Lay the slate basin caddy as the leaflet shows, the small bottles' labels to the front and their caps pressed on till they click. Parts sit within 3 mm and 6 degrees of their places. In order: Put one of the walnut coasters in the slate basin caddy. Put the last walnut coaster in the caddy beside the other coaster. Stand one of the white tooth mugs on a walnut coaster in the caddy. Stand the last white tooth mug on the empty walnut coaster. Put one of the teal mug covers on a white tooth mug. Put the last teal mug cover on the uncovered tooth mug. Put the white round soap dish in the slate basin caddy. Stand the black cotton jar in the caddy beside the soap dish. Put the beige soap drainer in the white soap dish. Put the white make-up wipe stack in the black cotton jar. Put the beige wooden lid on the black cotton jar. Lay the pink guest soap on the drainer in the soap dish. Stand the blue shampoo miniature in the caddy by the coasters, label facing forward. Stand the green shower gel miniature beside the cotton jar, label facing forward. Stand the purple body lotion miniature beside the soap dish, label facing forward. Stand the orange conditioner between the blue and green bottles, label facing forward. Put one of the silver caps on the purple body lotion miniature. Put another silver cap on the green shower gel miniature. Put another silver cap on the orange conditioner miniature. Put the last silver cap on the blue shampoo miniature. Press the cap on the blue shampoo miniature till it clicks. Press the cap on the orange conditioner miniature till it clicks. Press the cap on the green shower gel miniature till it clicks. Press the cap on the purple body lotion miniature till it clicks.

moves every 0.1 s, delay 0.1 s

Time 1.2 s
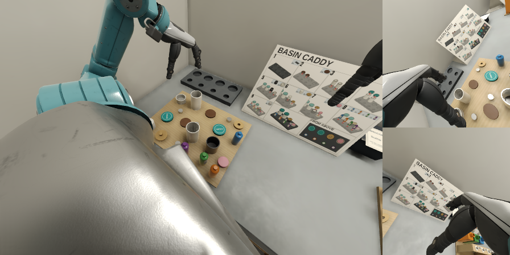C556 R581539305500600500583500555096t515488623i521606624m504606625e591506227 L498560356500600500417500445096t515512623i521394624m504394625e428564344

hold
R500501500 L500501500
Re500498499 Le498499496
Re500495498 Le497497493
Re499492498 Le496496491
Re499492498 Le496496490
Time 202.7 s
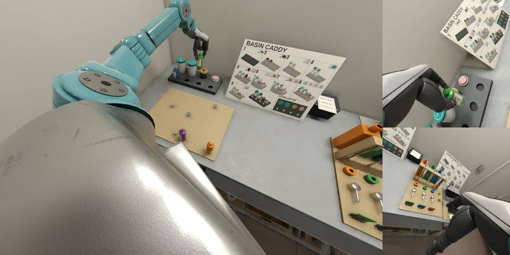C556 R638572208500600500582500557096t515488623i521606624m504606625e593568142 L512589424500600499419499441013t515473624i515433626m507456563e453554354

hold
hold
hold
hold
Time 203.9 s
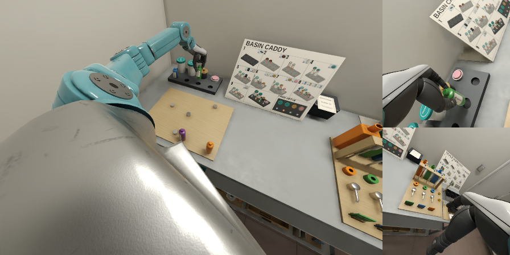C556 R636570208500600500582500557096t515488623i521606624m504606625e591566142 L510605424500600500421500438013t515473624i515433626m507456563e449559352

L500510500
L499503500
hold
hold
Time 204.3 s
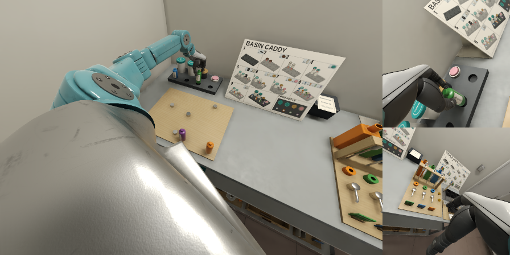C556 R636570208500600500582500557096t515488623i521606624m504606625e591566142 L509611424501600500422500437013t515473624i515433626m507456563e450561351

hold
L501500500e502504499
Le504510497
Le506513496
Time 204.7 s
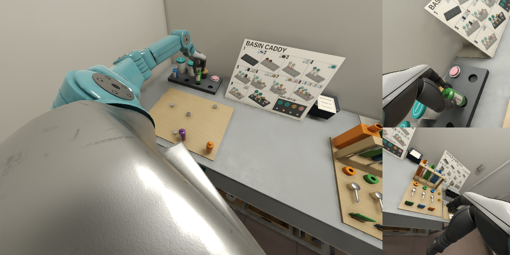C556 R636570208500600500582500557096t515488623i521606624m504606625e591566143 L510610424501600500422500437013t515473624i515433626m507456563e450561351

Le507513496
Le508513495
Le508512495
hold
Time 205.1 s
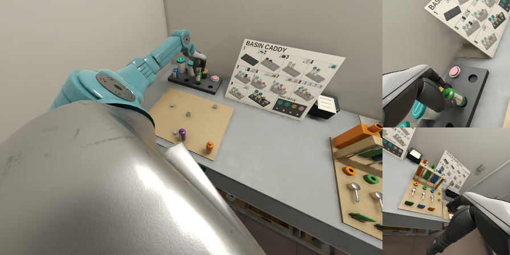C556 R636570208500600500582500557096t515488623i521606624m504606625e591566143 L510610424501600500422500437013t515473624i515433626m507456563e453567350

hold
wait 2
L500501500501499500500
L499504500
L499505500
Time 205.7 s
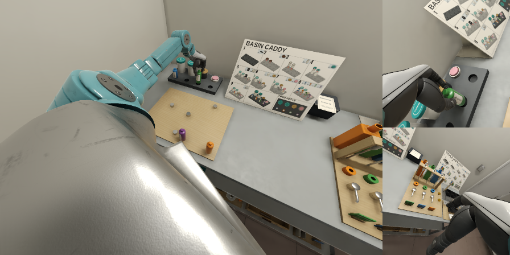C556 R636570208500600500582500557096t515488623i521606624m504606625e591566143 L510611424501600500423501437013t515473624i515433626m507456563e454569349

L500505500
L500505500
L500505500
L500505500
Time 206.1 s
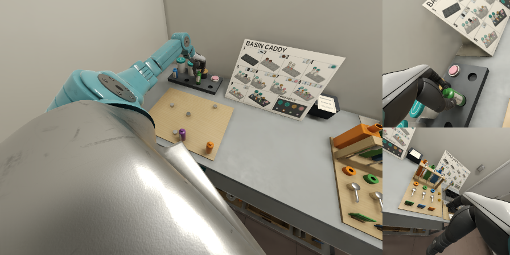C556 R636570208500600500582500557096t515488623i521606624m504606625e591566142 L509613424501600501423501437013t515473624i515433626m507456563e454570349

L500505500
L500505500
L500505500
L500505500
